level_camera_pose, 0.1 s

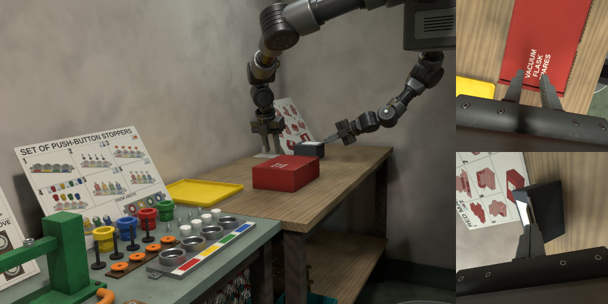R 438 328 1947, -78 42 48, 35 91 -22, 0. L 145 275 1506, 17 94 30, 86 0 -51, 28. Base. Camera 1160, -1 18 98, 100 5 0
R609582737422542548535591478000 L536569626517594530586500449028 B500500500

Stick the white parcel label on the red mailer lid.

R610580737423543547536590478000
